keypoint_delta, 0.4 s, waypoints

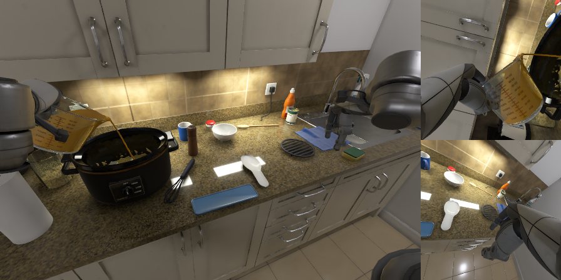R 367 286 460, 0 100 -1, 20 1 98, 31, tips 13 18 134, 16 84 135, 6 47 80, -11 43 71. L -439 197 435, -67 66 35, -6 42 -90, 6, tips 15 -32 136, 23 -52 130, 8 -56 137, -10 -76 133. Base. Camera 1497, 0 53 85, 100 0 0

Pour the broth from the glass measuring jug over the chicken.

R501500499500499500500499500t500501499m500500500r500500499 L510502503484478506484484494t507450477i499508495m497513492r498510497 B500500500
